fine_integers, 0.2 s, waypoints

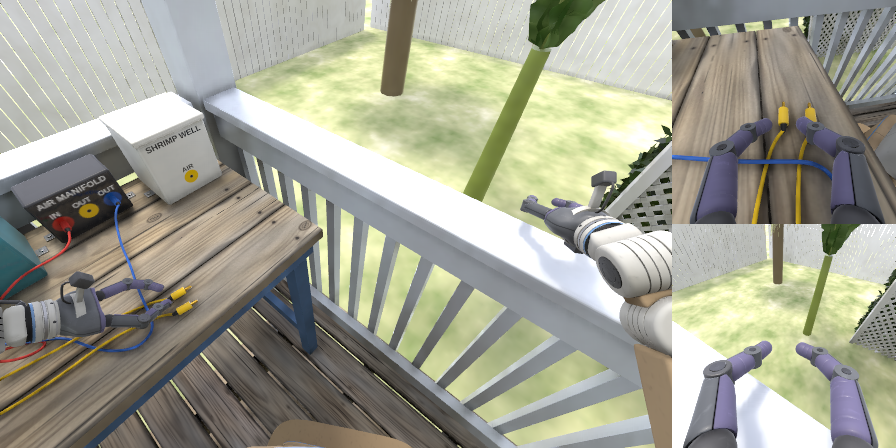R 566 -308 986, 91 0 -43, 0 -100 1, 27, tips 0 -22 146, 0 22 147. L 314 403 852, 65 -52 -56, -63 -78 0, 28, tips 0 22 146, 0 -22 147. Base. Head 10 48. Camera 96 15 1379, 66 11 -75, 17 -99 0
56587,-30781,98648,26473,59,16813,2723,0,-2228,14597,0,2155,14663,31388,40252,85243,23811,-8437,12723,2751,0,2248,14588,0,-2163,14677,0,0,0,1728,8393

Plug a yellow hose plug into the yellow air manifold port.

56608,-30774,98646,26485,53,16813,2744,0,-2230,14658,0,2125,14656,32494,39301,83860,23917,-8297,12619,2092,0,1748,14588,0,-1663,14677,2,-1,-1,1724,8393
